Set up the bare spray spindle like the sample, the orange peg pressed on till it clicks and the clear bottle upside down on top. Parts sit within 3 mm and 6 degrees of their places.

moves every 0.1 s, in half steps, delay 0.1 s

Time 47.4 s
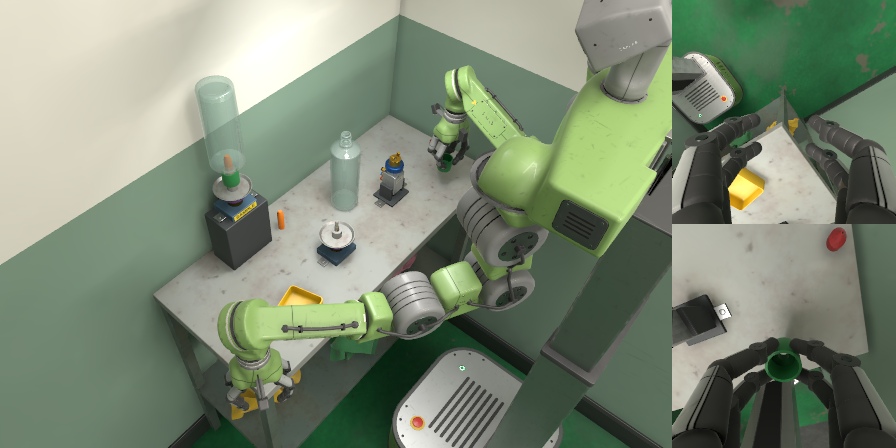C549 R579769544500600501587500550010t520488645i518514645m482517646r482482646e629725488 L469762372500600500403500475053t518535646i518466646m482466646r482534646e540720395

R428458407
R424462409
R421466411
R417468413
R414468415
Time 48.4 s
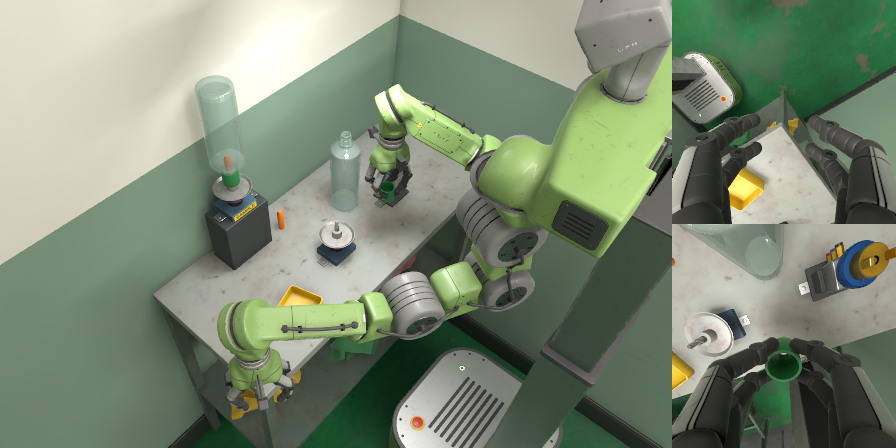C549 R532752498501600500587499550010t520488645i518514645m482517646r482482646e603715485 L469762372500600500403500475053t518535646i518466646m482466646r482534646e540720395

R395488436e410462485
R403498445e418470483
R416508457
R445518473
R470522487
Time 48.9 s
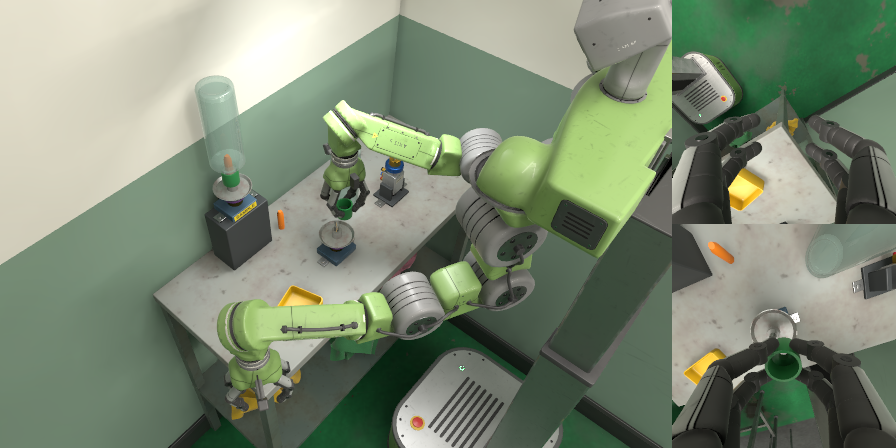C549 R508754485501600500587499550010t520488645i518514645m482517646r482482646e582709482 L469762372500600500403500475053t518535646i518466646m482466646r482534646e540720395

R491514496
R500502500
hold
hold
R503514501
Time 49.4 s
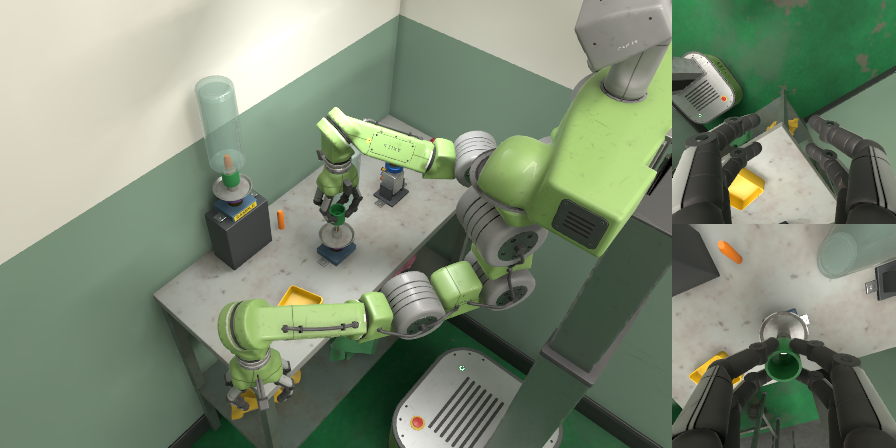C549 R506756485500600500587500550010t520488645i518514645m482517646r482482646e581710482 L469762372500600500403500475053t518535646i518466646m482466646r482534646e540720395

R501526502
R503526501
R503516501
R504512500
R504508500
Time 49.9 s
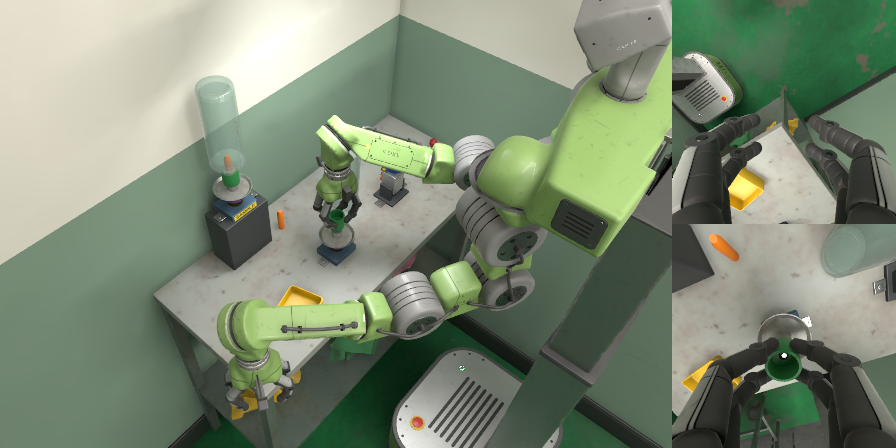C549 R506761485500600500587500550010t520488645i518514645m482517646r482482646e582713482 L469762372500600500403500475053t518535646i518466646m482466646r482534646e540720395

R504508500
R503510501
R503514501
R503516501
R503512501
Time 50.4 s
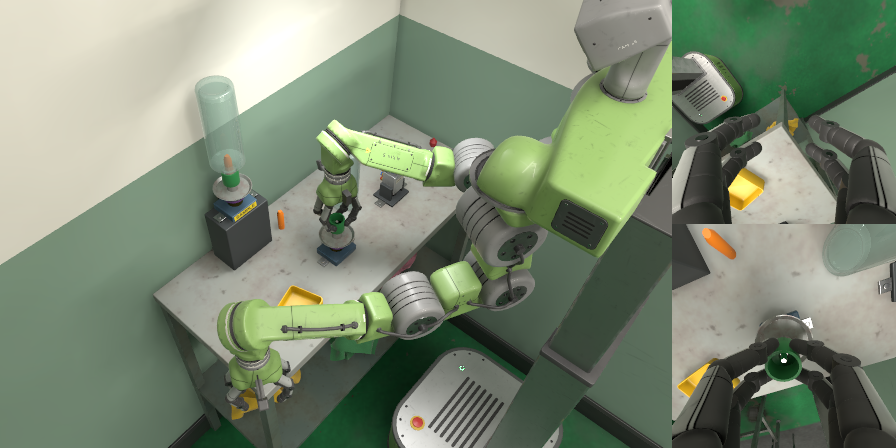C549 R506765485500600500587500550010t520488645i518514645m482517646r482482646e582715482 L469762372500600500403500475053t518535646i518466646m482466646r482534646e540720395

hold
hold
R504500500500498500500t499517492i500474487m500474488
Rt499510495i500483492m500482492r500519492
R503500501500498500500t499495499i500500498m500498498r500503498
Rt499485501i500512501m500510501r500492501
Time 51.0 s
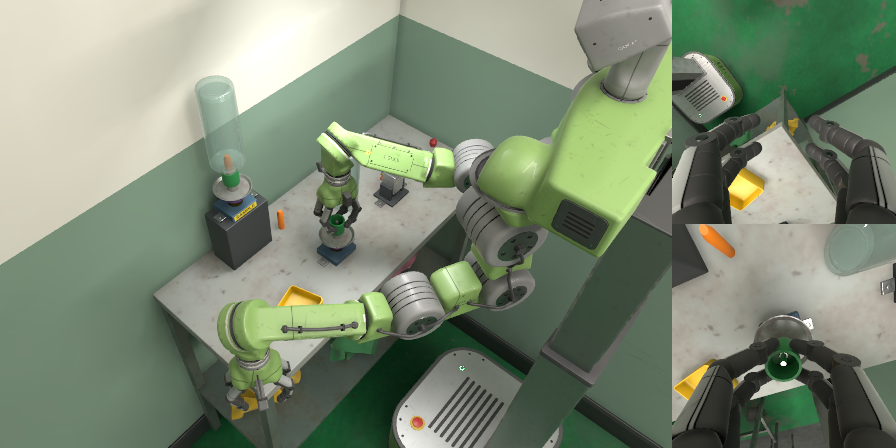C549 R506765485500600500586500551010t521488645i518514646m482517646r482482646e582716482 L469762372500600500403500475053t518535646i518466646m482466646r482534646e540720395

Rt499484501i500515501m500512501r500490501
R502496499t498485502i500515502m500512502r500490502
R502482499t499495501i500508501m500506501r500494501
R499466503502496504500t499500500i500502500m500501500r500498500
R485456515502480508500i500499500
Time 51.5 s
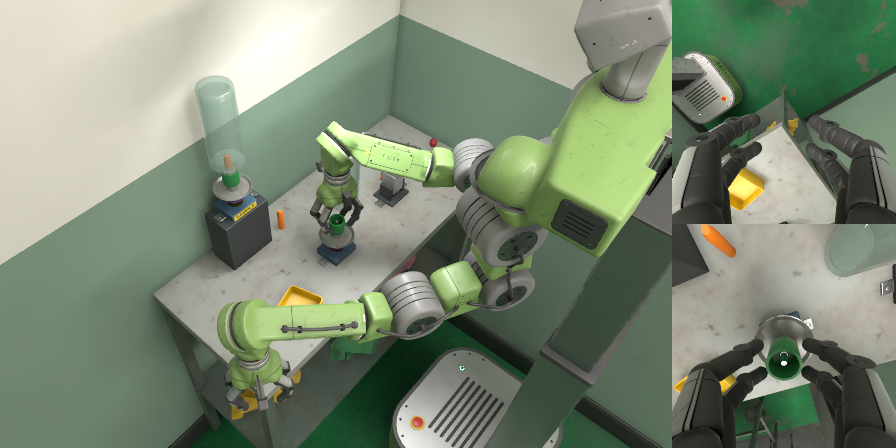C549 R505763485500600500586500552044t519470647i518530647m482529647r482471647e582714482 L469762372500600500403500475053t518535646i518466646m482466646r482534646e540720395

R469454526501464515500r500501500
R454472536502452521500
R446496543506444524500
R442512545510440527500
R444522544512440527500
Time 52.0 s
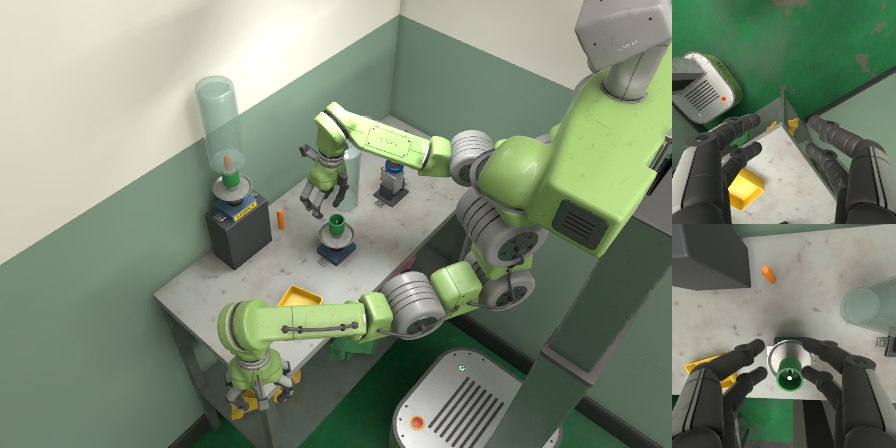C549 R494757494483599500557510581041t518472646i518529647m482528646r482472647e579713486 L469762372500600500403500475053t518535646i518466646m482466646r482534646e540720395

R447532540515440528500
R451540535517442527500
R457550530518450525500
R463552524516460521500
R476546515510476515500
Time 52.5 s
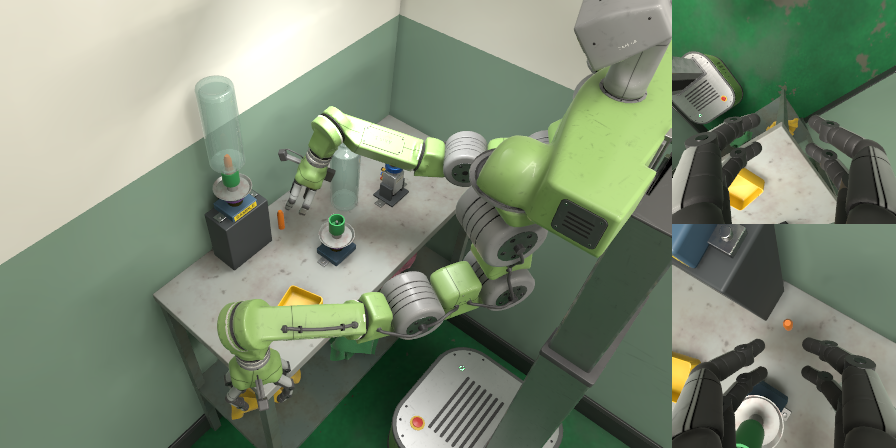C549 R479768503462593500508503600041t518472646i518529647m482528646r482472647e578718490 L469762372500600500403500475053t518535646i518466646m482466646r482534646e540720395

R488532507505490509500
R496518502502496504500
hold
hold
R504498500
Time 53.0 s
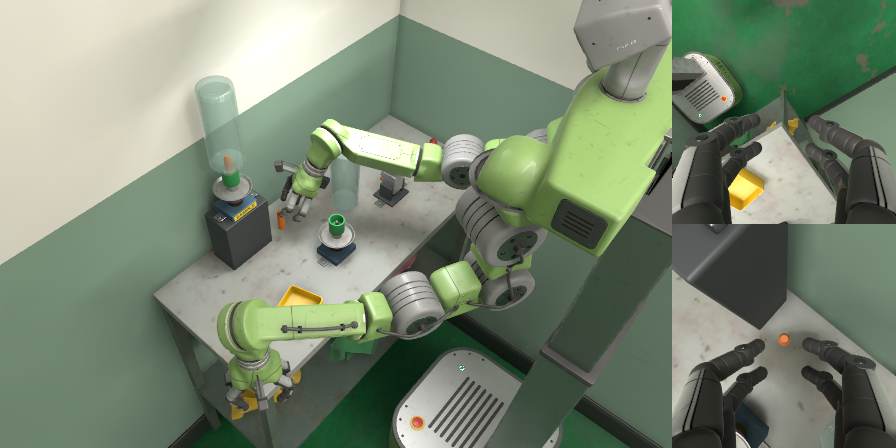C549 R476774505458591500499500600041t518472646i518529647m482528646r482472647e578720490 L469762372500600500403500475053t518535646i518466646m482466646r482534646e540720395

hold
hold
hold
R504496500
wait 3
R494516501t500505500i500495500m500495500r500506500
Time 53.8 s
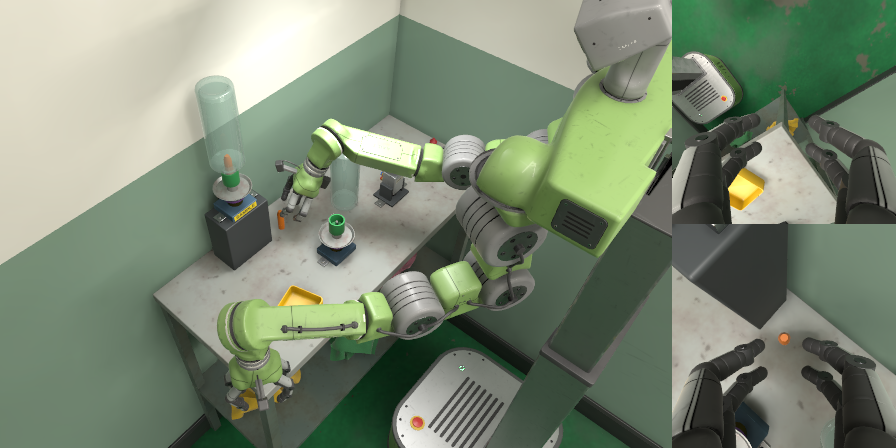C549 R476774505458591500499500600041t518472646i518529647m482528646r482472647e578720490 L469762372500600500403500475053t518535646i518466646m482466646r482534646e540720395

R488534502
R489542501i500495500r500506500
R496538500t500505500i500495500m500495500r500506500
R502530499i500495500m500495500r500506500
R504518500t500505500i500495500r500506500
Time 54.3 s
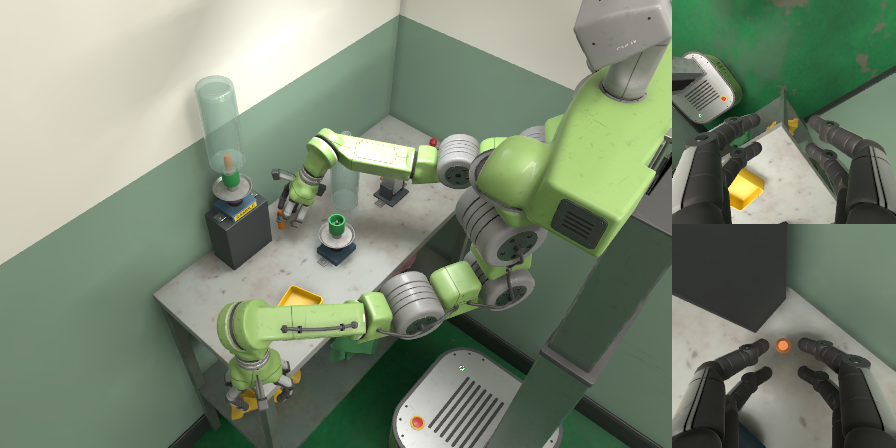C549 R473783505458591499499500600028t518478646i518522647m482522646r482479647e576721491 L469762372500600500403500475053t518535646i518466646m482466646r482534646e540720395

R504508500t500505500i500495500m500495500r500506500
Ri500495500m500495500r500506500
R503498501t500504500i500495500m500495500r500506500
Rt500504500i500495500m500495500r500506500
Rt500505500i500495500m500495500r500506500
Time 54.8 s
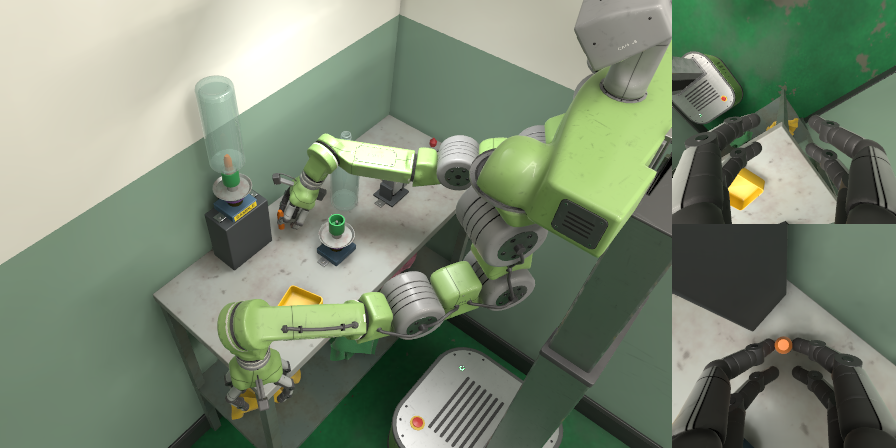C549 R473785505458591500499500600016t518484647i518516647m482515646r482488647e576721491 L469762372500600500403500475053t518535646i518466646m482466646r482534646e540720395

Rt500499500i500500499m500495500r500506500
Ri500500499m500495500r500506499
Rm500495500
Rm500495500
Rm500495500
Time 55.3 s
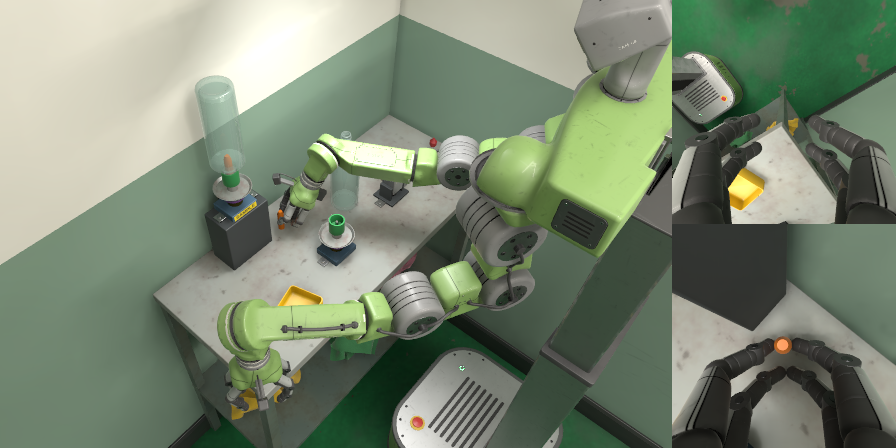C549 R473785505458591500499500600016t518483647i518516647m482509647r482495647e576721491 L469762372500600500403500475053t518535646i518466646m482466646r482534646e540720395

Rt500506498i500493498m500493497r500507497
Rt500515494i500479491m500480489r500521489
R503494501t500523489i500468483m500470480r500532479
R504478500t500524488i500466481m500468478r500534477
R508458498i500467481
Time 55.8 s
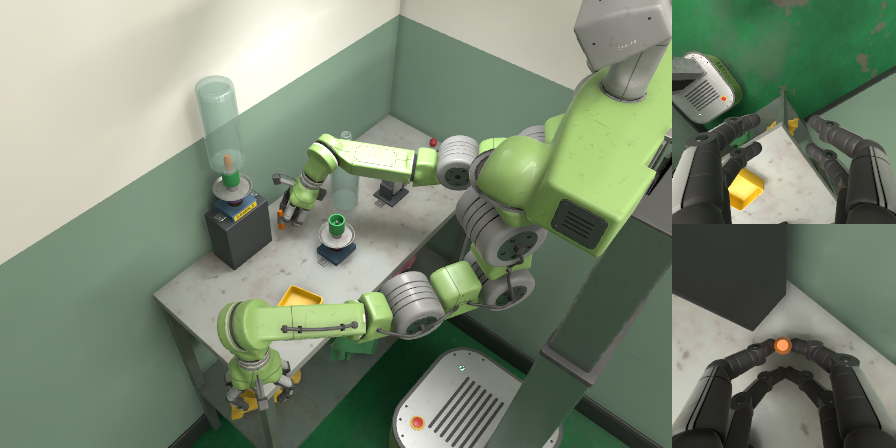C549 R473784505458591500499500600011t518486646i518513646m482506646r482496646e576721491 L469762372500600500403500475053t518535646i518466646m482466646r482534646e540720395

R521430489
R541408478
R561402470
R575410462
R585418455
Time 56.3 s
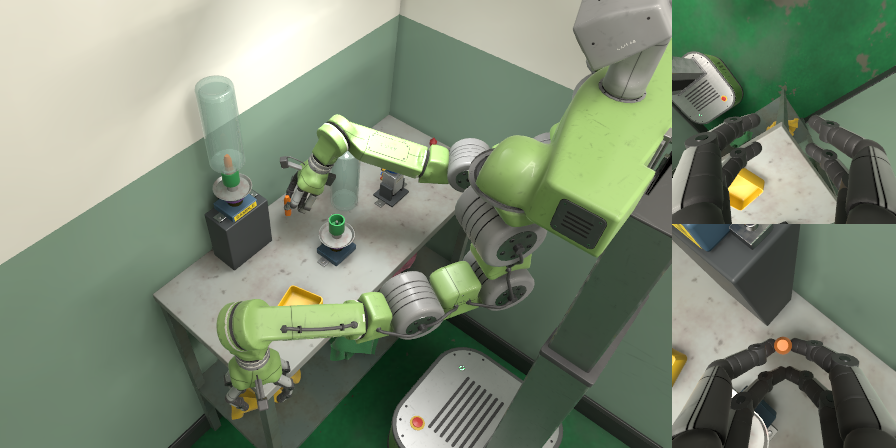C549 R483763500457590500499500600011t518486646i518513646m482506646r482497646e587722487 L469762372500600500403500475053t518535646i518466646m482466646r482534646e540720395

R590428452
R592442451
R590458452
R574488460
R551518473
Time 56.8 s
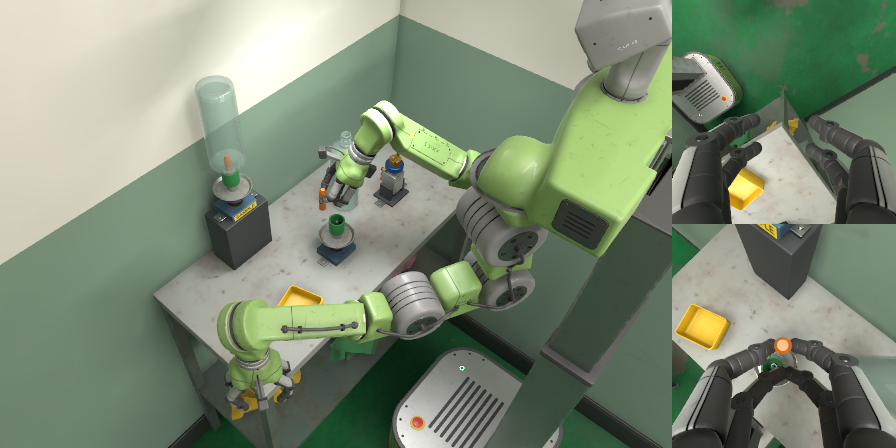C549 R506747487457590500499500600011t518486646i518513646m482506646r482497646e604726481 L469762372500600500403500475053t518535646i518466646m482466646r482534646e540720395

R526532486
R509532495
R503520501
R503506501
hold
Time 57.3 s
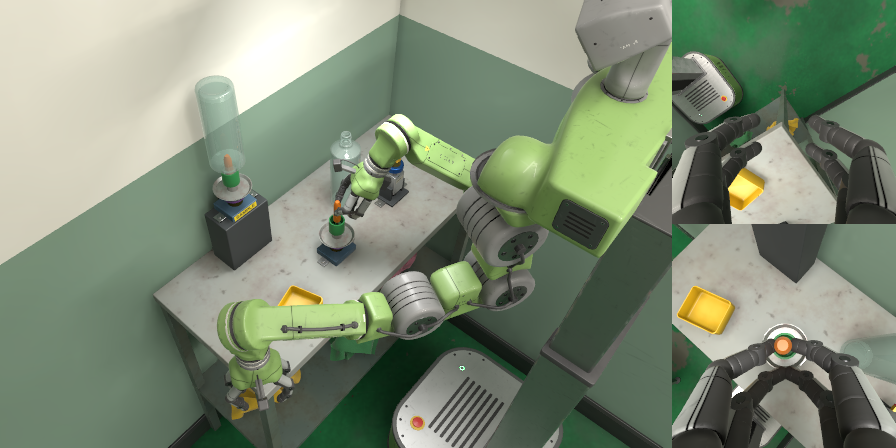C549 R511754485458591500499500600011t518486646i518513646m482506646r482497646e608729481 L469762372500600500403500475053t518535646i518466646m482466646r482534646e540720395

hold
hold
R503502501
R502506504
R502508504
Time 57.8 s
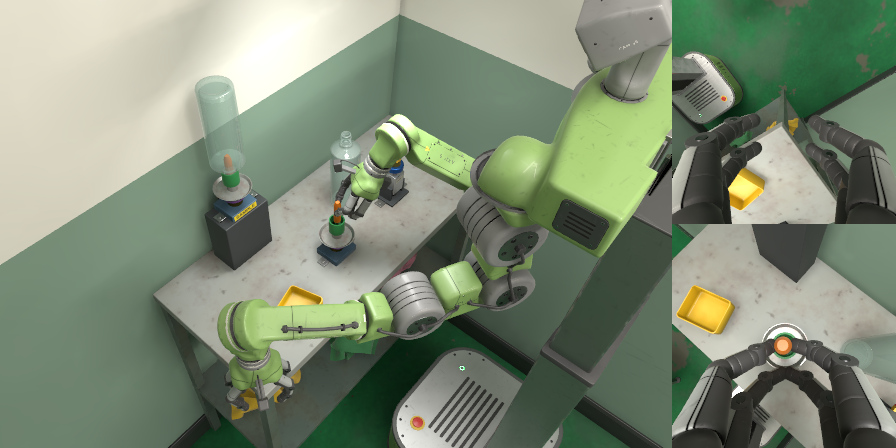C549 R511755485458591500499500600011t518486646i518513646m482506646r482497646e608729481 L469762372500600500403500475053t518535646i518466646m482466646r482534646e540720395

R503506501
R504504498
R504504498
hold
hold
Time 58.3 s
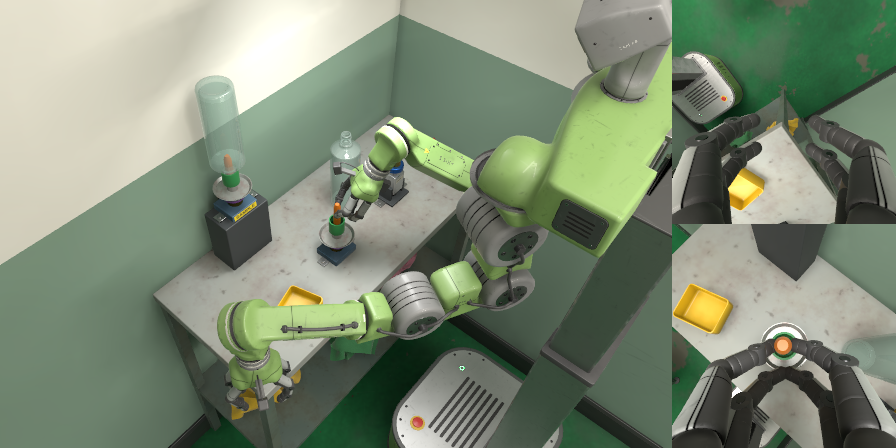C549 R511757485458591500499500600011t518486646i518513646m482506646r482497646e608730481 L469762372500600500403500475053t518535646i518466646m482466646r482534646e540720395

hold
R503504501
R503510501
R504512500
R505516502
R505520502
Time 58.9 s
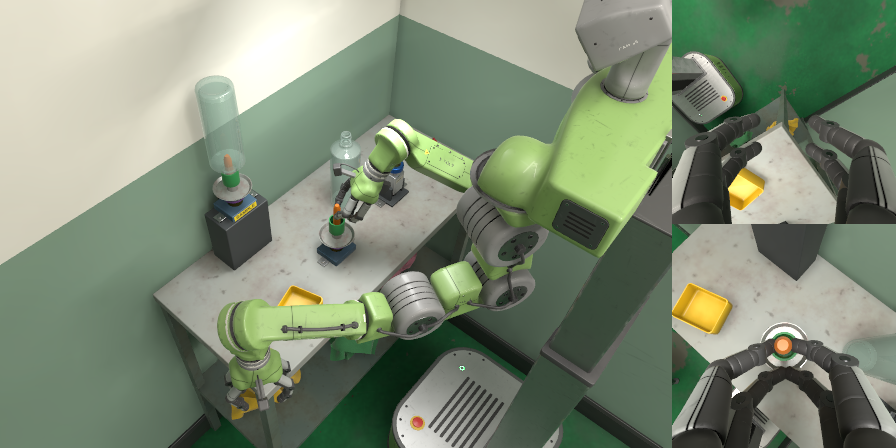C549 R511758485457590500499500600011t518486646i518513646m482506646r482497646e609731481 L469762372500600500403500475053t518535646i518466646m482466646r482534646e540720395

R503518501
R504518500
R505522502
R505526502
R507530501
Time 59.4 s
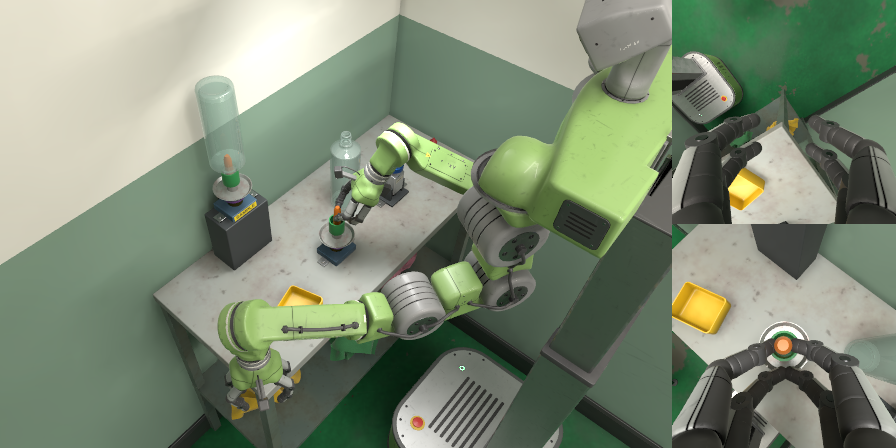C549 R511760485456590500499500600010t519487646i518513646m482506646r482497646e610732481 L470762372500600500403500475053t518535646i518466646m482466646r482534646e540720395

R504524500
hold
hold
R505514502
R503508501
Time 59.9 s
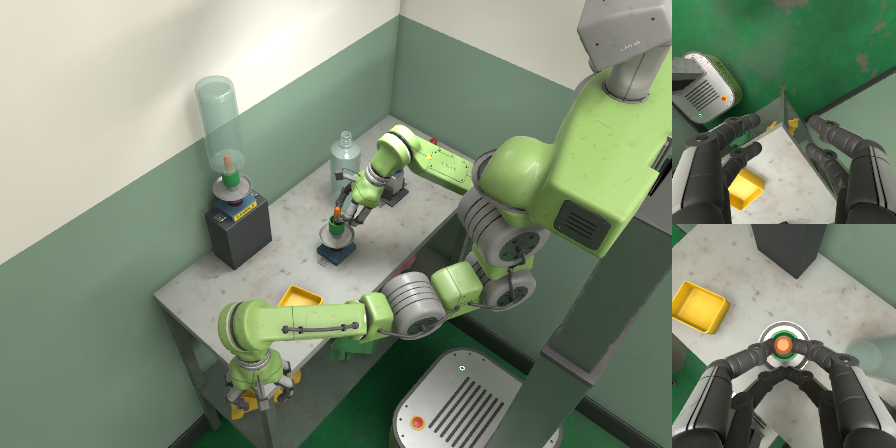C549 R511761485456590500499500600010t519487646i518513645m482506646r482497646e610732481 L470762372500600500403500475053t518535646i518466646m482466646r482534646e540720395

R503500501
R503494501
hold
hold
hold
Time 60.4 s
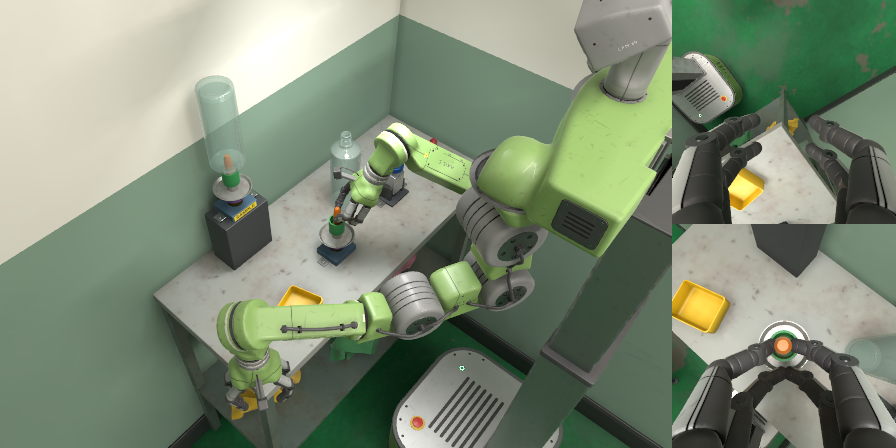C549 R511760485458591500499500600011t518486646i518513646m482506646r482497646e609731481 L469762372500600500403500475053t518535646i518466646m482466646r482534646e540720395

Rt500512495i500482492m500483491r500518490
Rt500499500i500499500m500499500r500501500
Ri500501500m500501500r500499500
Rt500499500i500501500m500501500r500498500
Rt500499499i500502499m500501499r500498499
Rt500498499i500502499m500502499r500498499
Rt500492500i500508500m500511500r500489500
Rt500493501i500507501m500512501r500486501
Rt500496501i500504501
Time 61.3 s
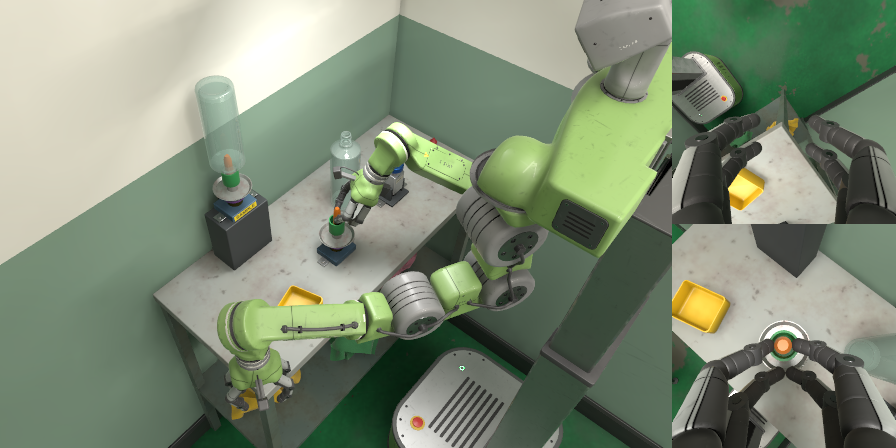C549 R511760485458591500499500600024t518479646i518519646m482513646r482489646e609731481 L469762372500600500403500475053t518535646i518466646m482466646r482534646e540720395

Rt500501500
Ri500499500m500502500r500497500
R503500501t500502500
hold
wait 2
R503482501t500494500i500505500m500506500r500494500
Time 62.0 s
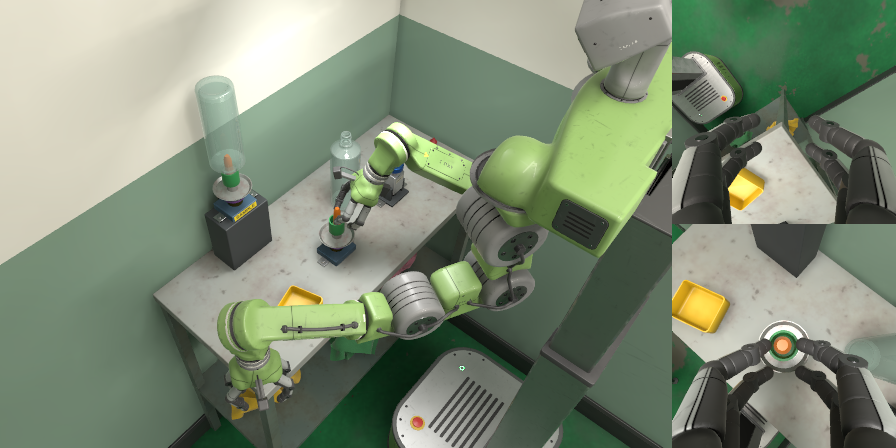C549 R511760485458591500499500600026t519479647i518521647m482521647r482479647e609731481 L469762372500600500403500475053t518535646i518466646m482466646r482534646e540720395

R504464500501500502500t500489500i500511500m500511500r500488500
R509442500505506504500t500484500i500516500m500516500r500484500
R516430500509512509500t500482500i500518500m500518500r500482500
R533444503517524518500t500482500i500519500m500519500r500481500
R553472506522534529500t500482500i500519500m500519500r500481500
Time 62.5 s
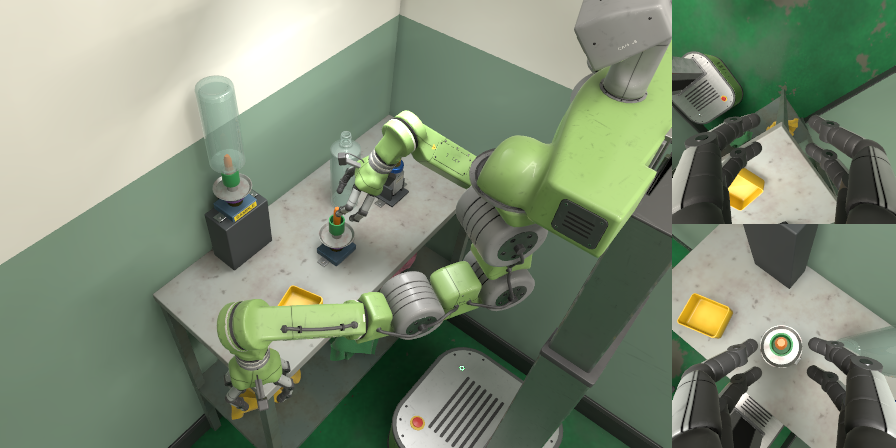C549 R514746486452587510509493599067t519458647i518541647m482541647r482459647e612729479 L469762372500600500403500475053t518535646i518466646m482466646r482534646e540720395

R562496510527540538500t500482500i500519500m500519500r500481500
R563514516529542541500t500485500i500516500m500516500r500484500
R556526520528542544500m500510499r500490499
R548534526527540547500
R538540532526536549500
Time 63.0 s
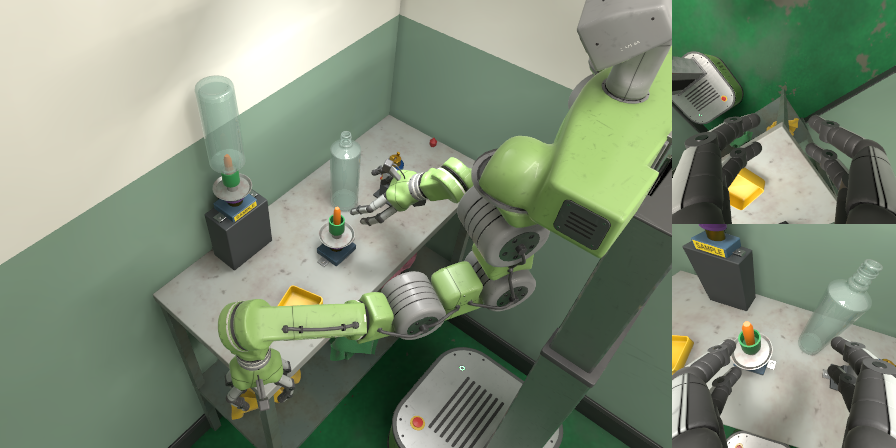C549 R528749491435557551550482584108t519438647i518562647m482562647r482438647e638741479 L470762372500600500403500475053t518535646i518466646m482466646r482534646e540720395

R527542538527532551500
R512542544528530553500
R498538547527528554500
R484534547523522547500
R477528546517514536500
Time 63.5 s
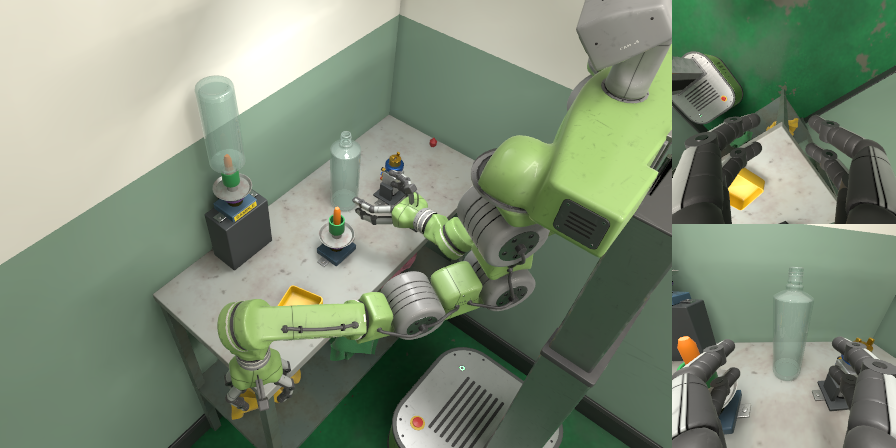C549 R530758504436510577576495564109t519437647i518562647m482562646r482438646e643750481 L469762372500600500403500475053t518535646i518466646m482466646r482534646e540720395

R480518535510508522500
R489510522505504509500
R497504511
hold
hold
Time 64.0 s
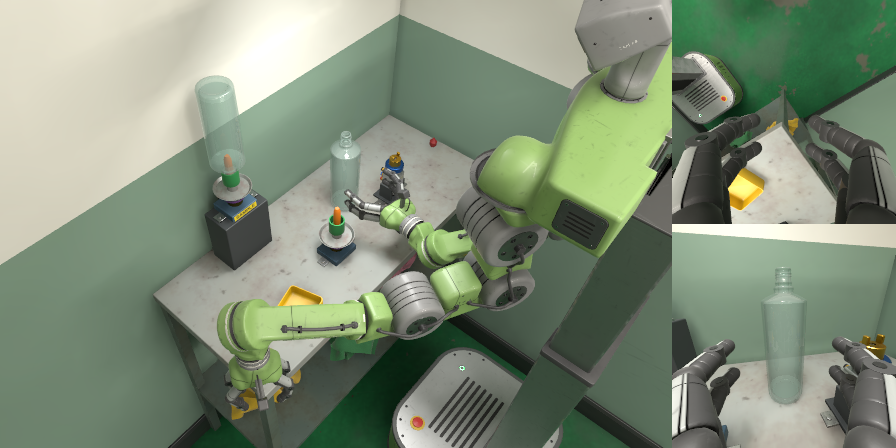C549 R526761509439500579579499561109t519437647i518562647m482562646r482438646e639751479 L469762372500600500403500475053t518535646i518466646m482466646r482534646e540720395

hold
R484500522t500504499i500499499m500497500r500503500
R467502545t500506499i500496499m500494500r500505500
R459500556t500505500r500506500
R458500557t500503500i500495500m500494500r500506500
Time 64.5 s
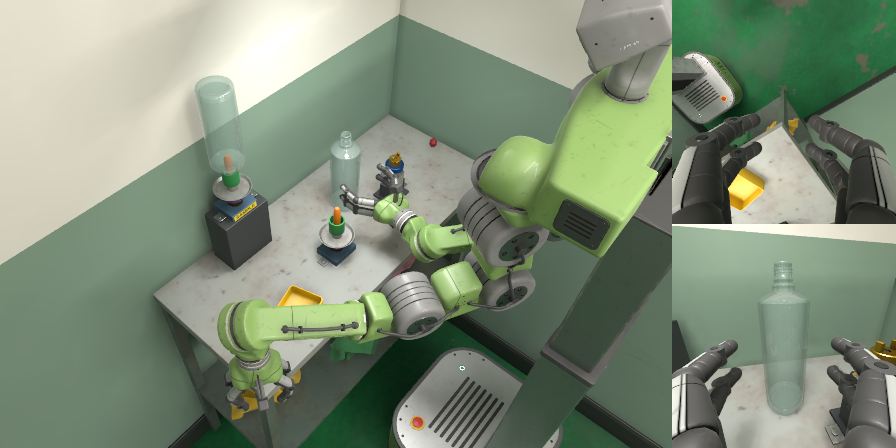C549 R520761517439500579579499561100t519442646i518559646m482558646r482442646e634752478 L469762372500600500403500475053t518535646i518466646m482466646r482534646e540720395

R460498553i500494500m500494500r500506500
R467498545t500502500i500494500m500494500r500506500
R479498532t500502500i500494500m500494500r500506500
R488500520t500503500i500494500m500494500r500506500
R497498511t500504500i500494500m500494500r500506500
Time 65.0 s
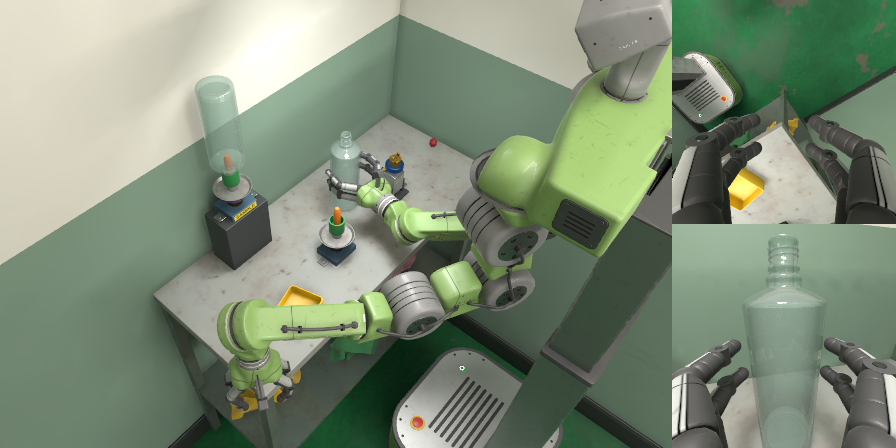C549 R512761528439500579579499561090t519445646i518551646m482549646r482450646e627751479 L469762372500600500403500475053t518535646i518466646m482466646r482534646e540720395

Rt500504500i500494500m500494500r500506500
R503498501t500504500i500494500m500494500r500506500
Rt500504500i500494500m500499500r500501500
Rt500505500i500499500
Rt500505500
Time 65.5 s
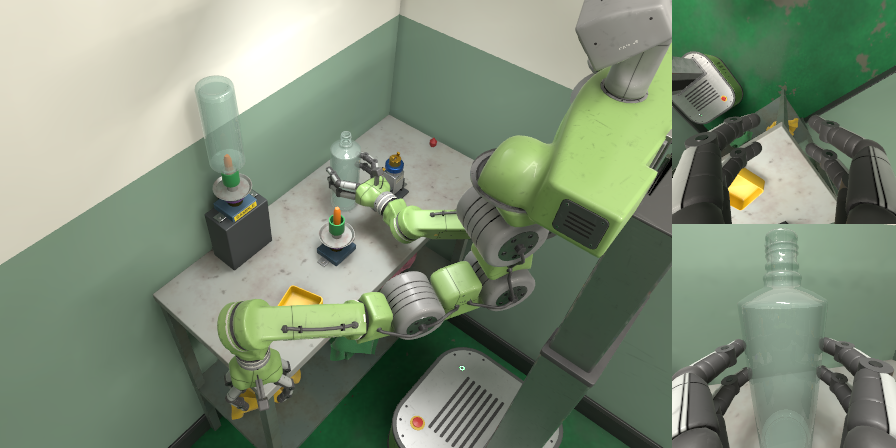C549 R512761528439500579579499561078t519452646i518546646m482546646r482454646e627751479 L469762372500600500403500475053t518535646i518466646m482466646r482534646e540720395

Rt500504500
Rt500500501m500499500
Rt500506500i500489500m500489500r500511500
Rt500512499i500479498m500479498r500520498
Rt500518498i500473496m500473496r500527496
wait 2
R504478498499500503500
R503458496495498507500
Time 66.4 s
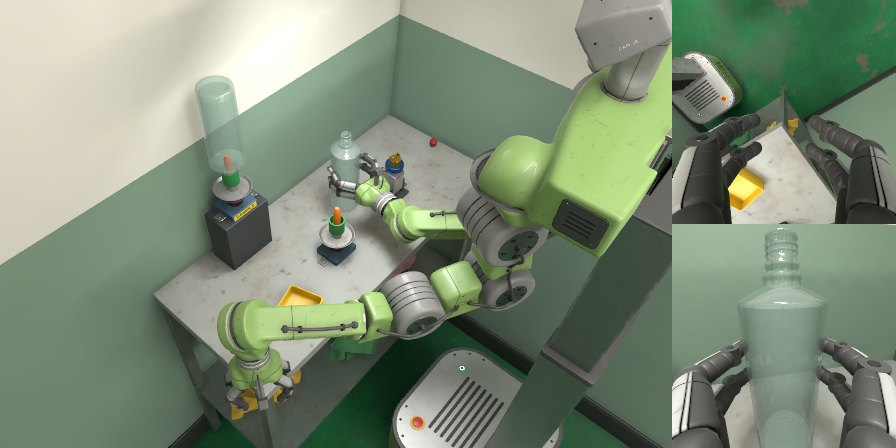C549 R512761528439500579579499561072t518455647i518544646m482543646r482456646e627751479 L469762372500600500403500475053t518535646i518466646m482466646r482534646e540720395

R501436488483498523500
R501432481469498539500
R500438475459496551500
R500454475457496555500
R499462478455496556500
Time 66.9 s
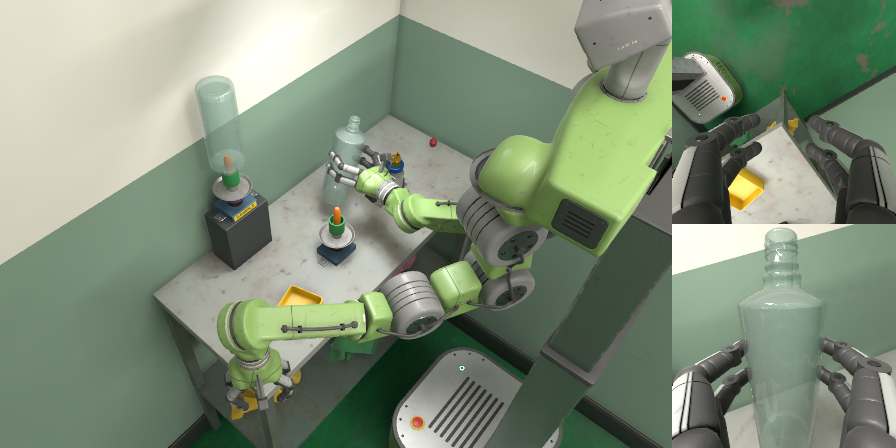C549 R511746524437501577571539558072t518456646i518544646m482544646r482456646e628750478 L469762372500600500403500475053t518535646i518466646m482466646r482534646e540720395

R499464478453494557500
R501464477453494557500
R500466475454496554500
R499468473453496552500
R501470472451496553500
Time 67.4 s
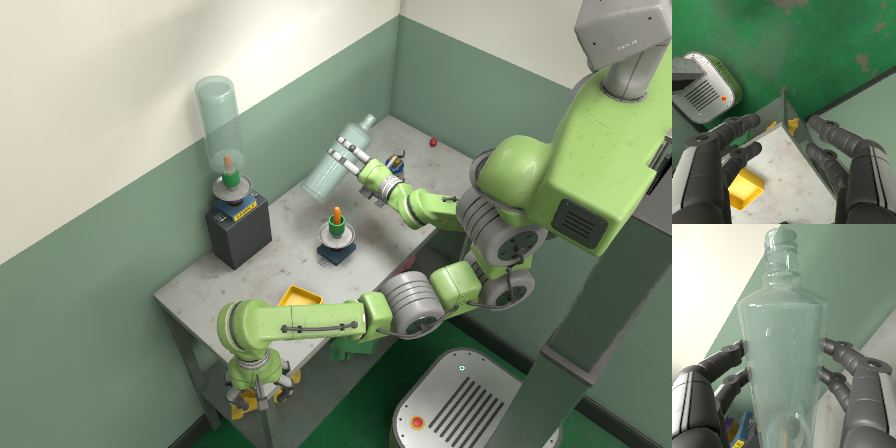C549 R510738517433500574535588532072t518456646i518544646m482544646r482456646e628751478 L469762372500600500403500475053t518535646i518466646m482466646r482534646e540720395

R501468472451496553500
R499468473451496553500
R499470473449494552500
R500472470449494552500
R500470470449496552500
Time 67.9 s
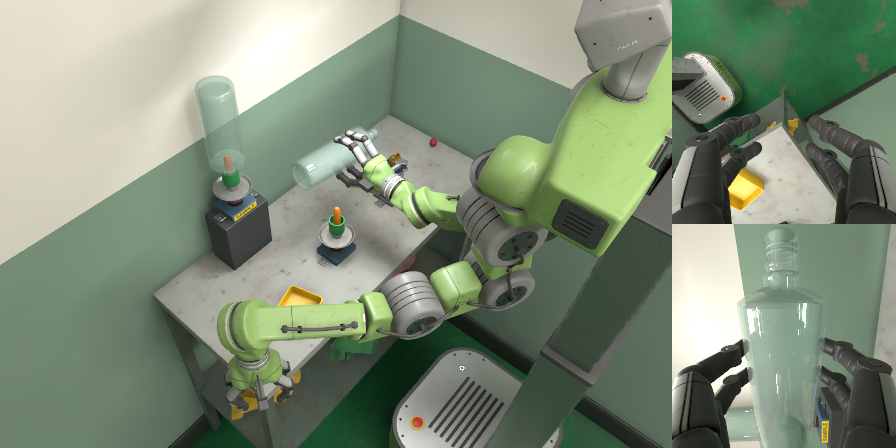C549 R509730509430500571487598487072t518456646i518544646m482544646r482456646e627751477 L469762372500600500403500475053t518535646i518466646m482466646r482534646e540720395

R499470469448496551500
R499472469448494551500
R501474468448496551500
R501474468447496549500
R501474468447494549500
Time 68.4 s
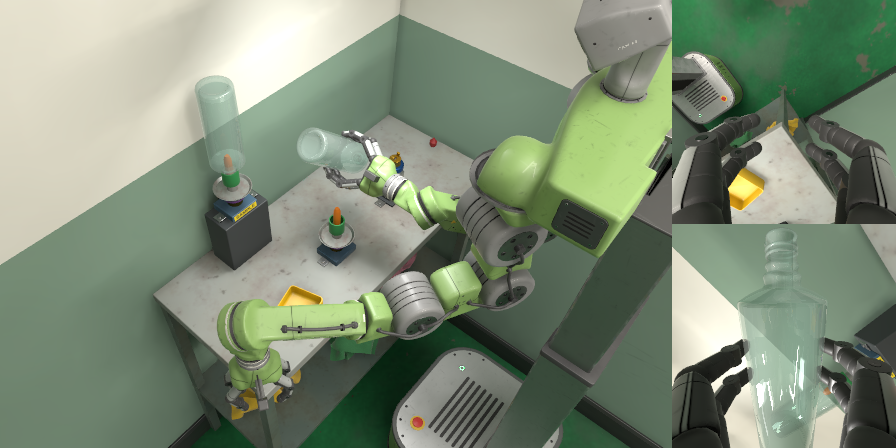C549 R508724501427500568448565444072t518456646i518544646m482544646r482456646e624751475 L469762372500600500403500475053t518535646i518466646m482466646r482534646e540720395

R500476466447494549500
R499476460448496546500
R498480449454496541500
R496486441464496531500
R497504456480498518500
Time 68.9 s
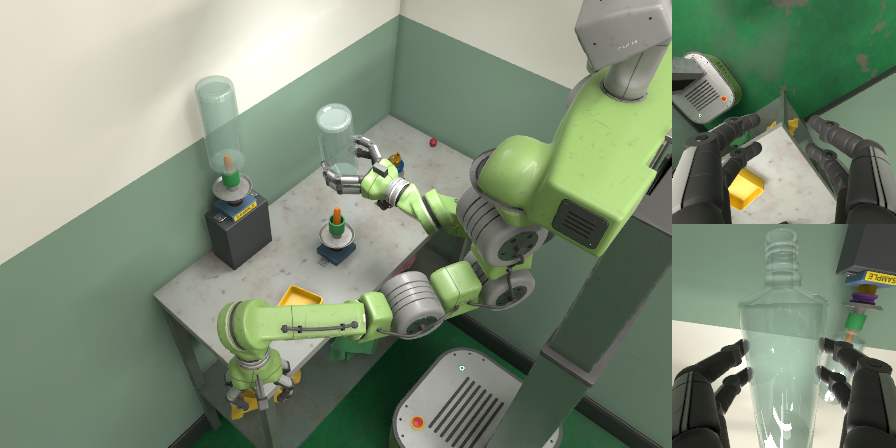C549 R507719489424500565435508424072t519456646i518544646m482544646r482456646e620751472 L469762372500600500403500475053t518535646i518466646m482466646r482534646e540720395

R499518478
R503514494
R504502500
hold
hold
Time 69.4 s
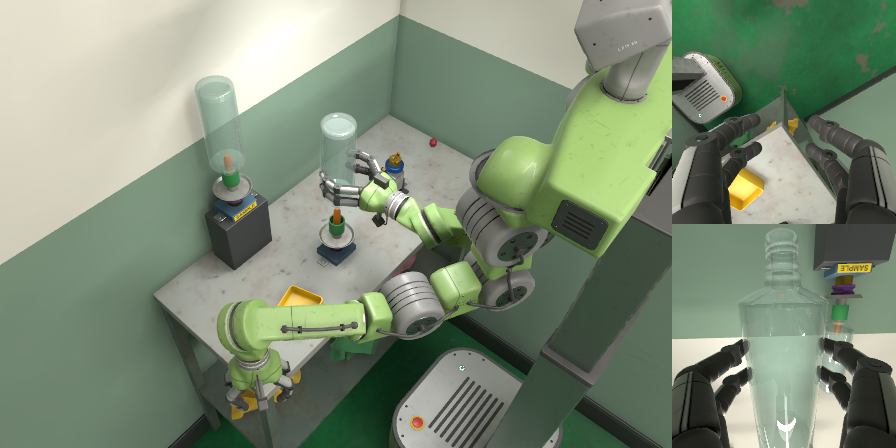C549 R506721484424500564436500424072t519456646i518544646m482544646r482456646e620751471 L469762372500600500403500475053t518535646i518466646m482466646r482534646e540720395

R504512500
R504524503
R504526503
R504524500
R504532500
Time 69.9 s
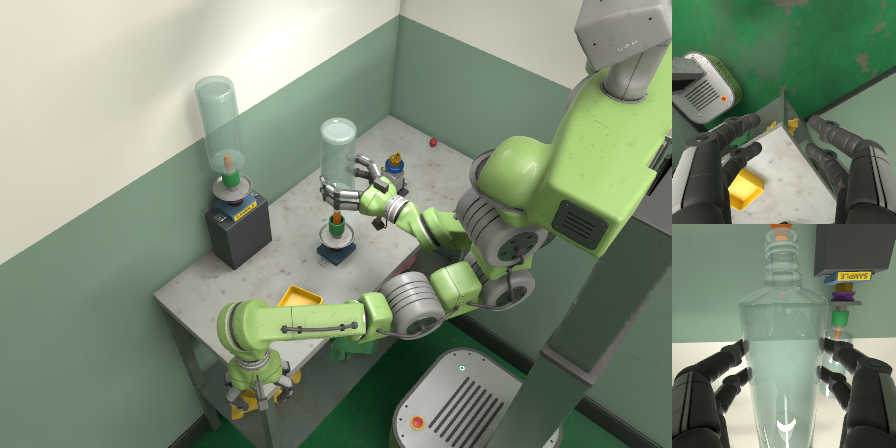C549 R506726485424500564436501424072t519456646i518544646m482544646r482456646e622752472 L469762372500600500403500475053t518535646i518466646m482466646r482534646e540720395

R504542500
R504546500
R504542500
R503532501
R503520501
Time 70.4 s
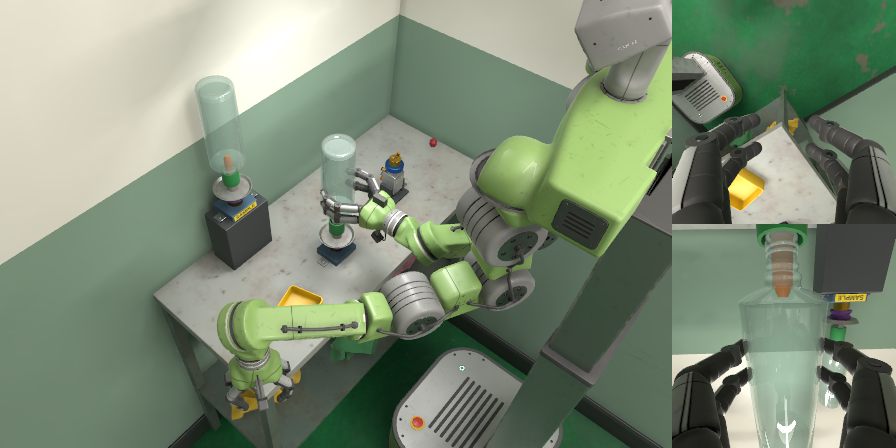C549 R506738485424500564436501424072t519456646i518544646m482544646r482456646e624754473 L469762372500600500403500475053t518535646i518466646m482466646r482534646e540720395

R503510501
R504504498
R504500500
hold
hold
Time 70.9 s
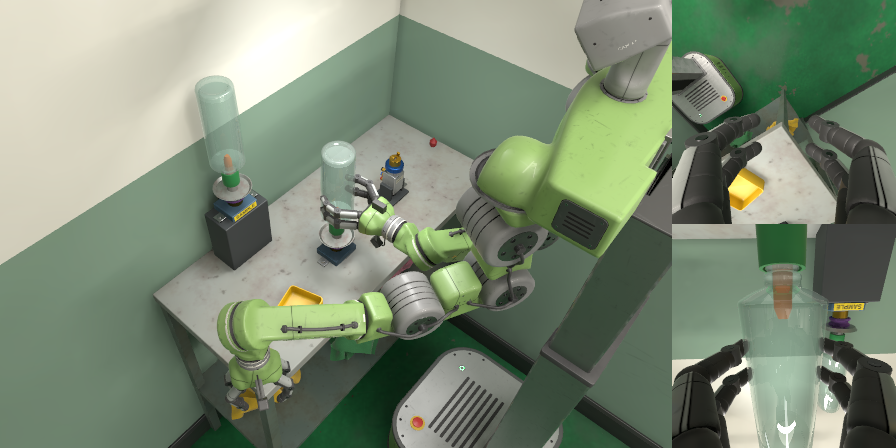C549 R506741485424500564436501424072t519456646i518544646m482544646r482456646e625754474 L469762372500600500403500475053t518535646i518466646m482466646r482534646e540720395

hold
R502498499t500508499i500487499m500487499r500513499
Rt500501500i500500501m500500501r500500501
R504498500500498500500t500499500i500501500m500501500r500499500
Rt500499500i500501500m500501500r500499500
R503498501500498500500t500498500i500501500m500501500r500498500
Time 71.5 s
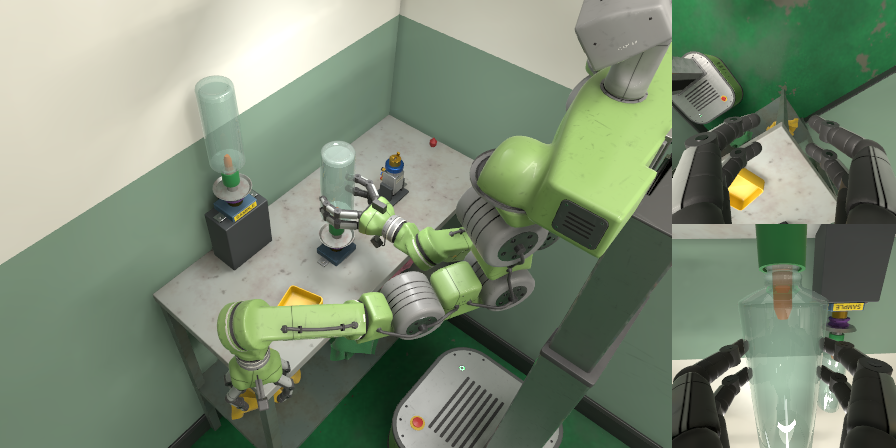C549 R506741485423500564436500423077t519454646i518547646m482546647r482454646e625754474 L469762372500600500403500475053t518535646i518466646m482466646r482534646e540720395

R503500501500498500500t500497500i500502500m500502500r500498500
Rt500491500i500508500m500509500r500492500
R506500499t500487500i500513500m500513500r500487500
R520498487500502500500t500488500i500513500m500513500r500487500
R537498471500504500500
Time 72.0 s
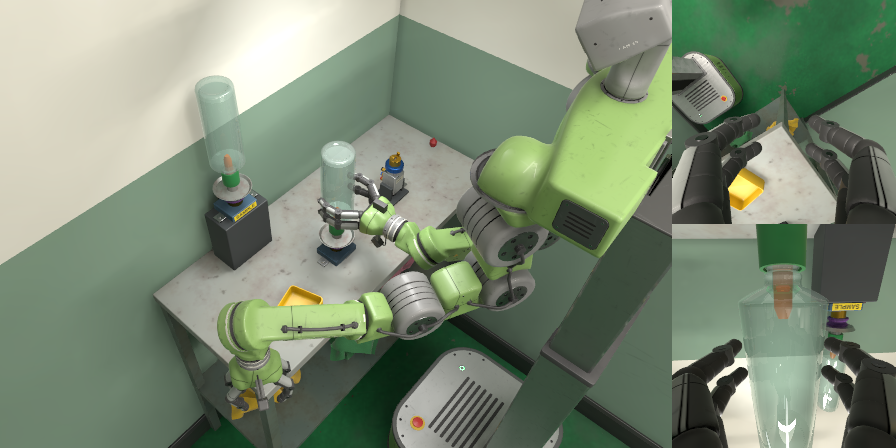C549 R508741484423500563437501423100t519441647i518558647m482557647r482442647e626754474 L469762372500600500403500475053t518535646i518466646m482466646r482534646e540720395

R553500458
R557498454
R550500462
R537498471
R519500485
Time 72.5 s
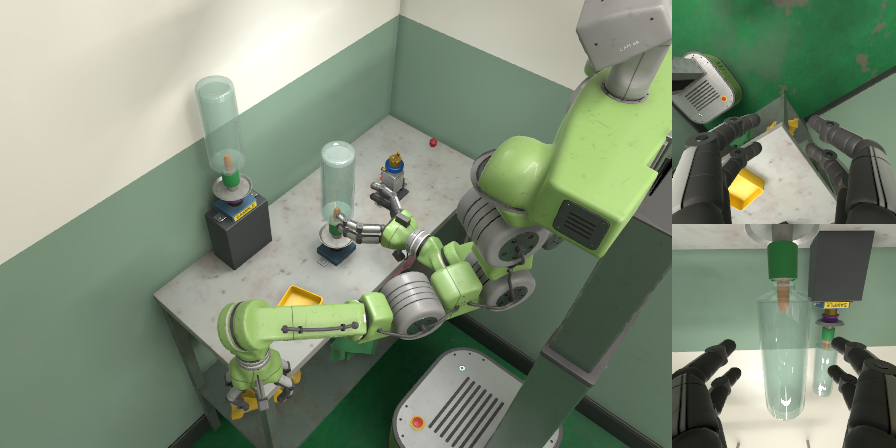C549 R520741473423500564436501423107t519439647i518561647m482561647r482439647e631755475 L469762372500600500403500475053t518535646i518466646m482466646r482534646e540720395

hold
hold
R503498501
hold
hold
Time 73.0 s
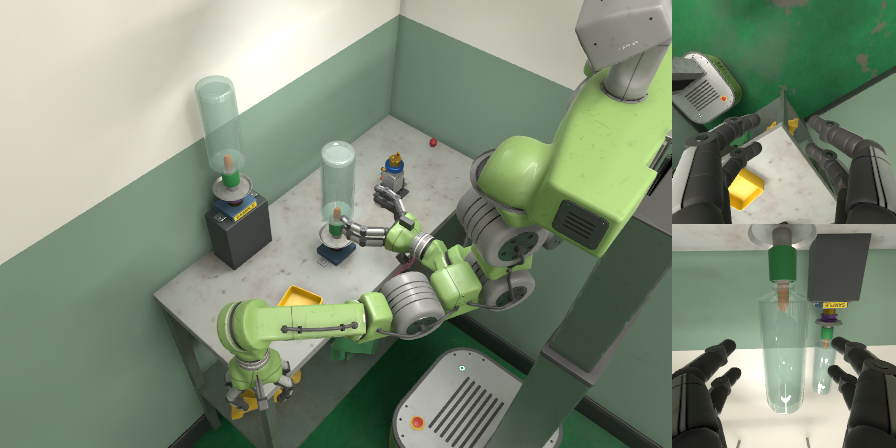C549 R521741473424500564436501424107t519439647i518561647m482561647r482439647e632755475 L469762372500600500403500475053t518535646i518466646m482466646r482534646e540720395

hold
hold
hold
hold
hold
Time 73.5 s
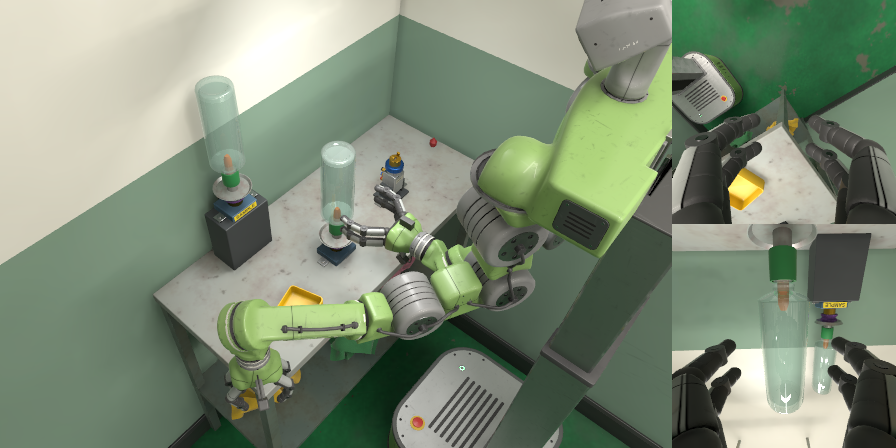C549 R521741473424500564436501424107t519439647i518561647m482561647r482439647e632755475 L469762372500600500403500475053t518535646i518466646m482466646r482534646e540720395

done
